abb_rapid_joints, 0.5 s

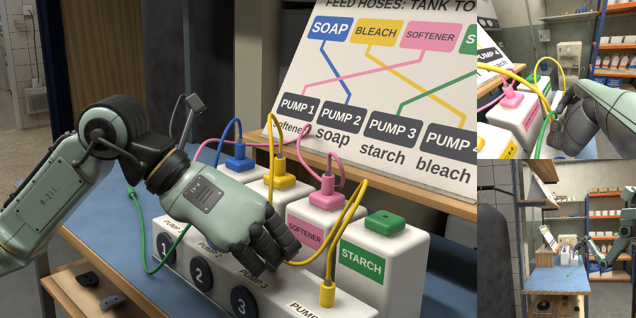R joints -7 28 109 -1 -85 53, 751 125 112, 34 52 -79, 83 -55 0, 7, tips 22 38 129, 24 75 130, 8 52 90, -14 48 80. Torso joints 546. Base. Camera 904 -453 443, -31 89 -32, 94 33 0
MoveAbsJ [-7.3,27.7,108.8,-1.0,-85.3,53.5], vmax, fine, tool0;
g_MoveTo 6.9;
Set_thumb [22.1,37.5,128.7];
Set_index [24.0,74.6,130.5];
Set_middle [7.9,52.5,89.7];
Set_ring [-13.7,48.4,79.8];
Set_torso [546.4];
Set_base [0.0,0.0,0.0];

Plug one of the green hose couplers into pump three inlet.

g_MoveTo 0.0;
Set_thumb [22.2,42.1,128.8];
Set_index [24.2,68.5,130.5];
Set_middle [7.8,52.1,90.0];
Set_ring [-13.7,49.0,79.5];
